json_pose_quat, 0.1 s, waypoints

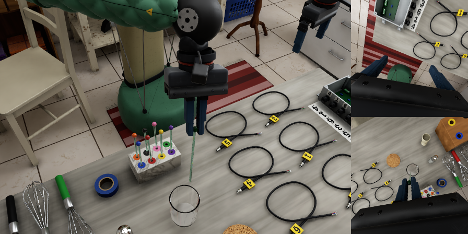R 933 -555 280, 33 -26 -91, -44 -89 9, 10. L 851 -19 214, 0 0 -100, 0 -100 0, 110. Camera 1211 -830 739, -52 42 -74, 63 78 0
{"right": {"position": [0.933, -0.555, 0.280], "rotation": [0.092, 0.953, -0.214, 0.194], "gripper": 0.010}, "left": {"position": [0.851, -0.019, 0.214], "rotation": [0.001, -1.000, 0.000, 0.001], "gripper": 0.110}}

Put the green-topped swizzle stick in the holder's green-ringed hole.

{"right": {"position": [0.906, -0.550, 0.305], "rotation": [0.093, 0.953, -0.213, 0.194], "gripper": 0.000}, "left": {"position": [0.852, -0.019, 0.214], "rotation": [0.001, -1.000, -0.001, 0.001]}}
